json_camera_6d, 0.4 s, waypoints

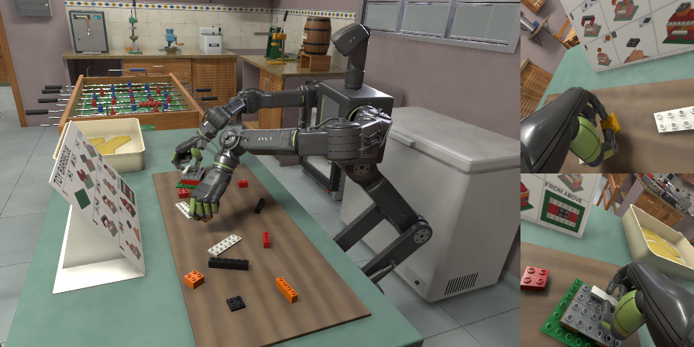R -260 -7 1283, -8 95 32, -100 -9 2, 3, tips 18 33 106, 18 59 108, 6 44 66, -10 42 58, -21 41 53. L -150 122 999, -4 90 43, 56 -33 76, 8, tips 17 -31 107, 18 -62 107, 6 -45 63, -10 -43 56, -22 -42 51. Base. Camera 581, 4 -91 -42
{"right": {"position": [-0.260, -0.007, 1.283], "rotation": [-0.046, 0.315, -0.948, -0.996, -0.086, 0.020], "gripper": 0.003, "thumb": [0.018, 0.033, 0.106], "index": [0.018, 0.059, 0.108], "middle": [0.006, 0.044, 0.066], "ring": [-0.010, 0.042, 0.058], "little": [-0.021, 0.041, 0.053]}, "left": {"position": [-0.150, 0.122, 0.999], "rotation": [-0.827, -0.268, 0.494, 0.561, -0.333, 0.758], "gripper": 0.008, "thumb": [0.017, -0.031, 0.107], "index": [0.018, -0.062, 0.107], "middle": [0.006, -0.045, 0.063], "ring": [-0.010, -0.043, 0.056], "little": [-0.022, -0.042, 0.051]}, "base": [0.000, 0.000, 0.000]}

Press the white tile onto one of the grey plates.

{"right": {"position": [-0.260, -0.009, 1.282], "rotation": [-0.046, 0.314, -0.948, -0.996, -0.087, 0.019], "gripper": 0.000, "thumb": [0.018, 0.038, 0.104], "index": [0.020, 0.051, 0.104], "middle": [0.006, 0.045, 0.064], "ring": [-0.011, 0.043, 0.056], "little": [-0.021, 0.041, 0.052]}, "left": {"position": [-0.150, 0.122, 0.999], "rotation": [-0.827, -0.268, 0.494, 0.561, -0.333, 0.758], "gripper": 0.000, "thumb": [0.018, -0.034, 0.104], "index": [0.019, -0.057, 0.105], "middle": [0.006, -0.045, 0.063], "ring": [-0.010, -0.044, 0.056], "little": [-0.021, -0.042, 0.051]}, "base": [0.000, 0.000, 0.000]}
